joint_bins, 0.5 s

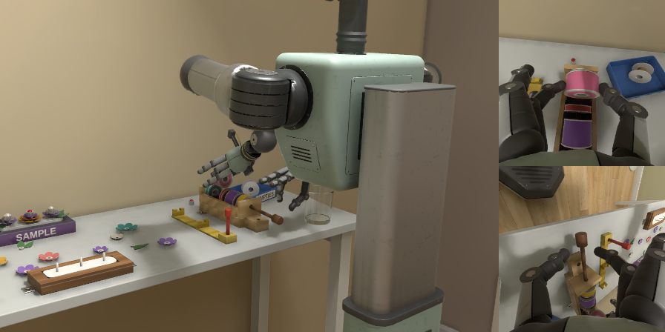R joints 96 67 -117 133 -42 3 62, 374 -136 104, 1 57 -82, 1 82 57, 38, tips 0 -28 145, 23 102 130, 0 27 146, -23 101 131. L joints 96 -10 -115 83 -69 -44 -84, 637 -108 132, 80 0 -61, 0 -100 1, 49, tips 0 35 145, 23 -78 145, 0 -32 146, -23 -78 145. Torso joints 830. Base. Camera -819 981 585, 75 -62 -23, -63 -78 3

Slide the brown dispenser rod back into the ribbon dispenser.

118 122 126 125 136 119 124 76 128 128 128 128 128 128 128 128 128 128 128 128 121 125 122 122 135 124 125 71 128 128 128 128 128 128 128 128 128 128 128 128 128 128 128 128
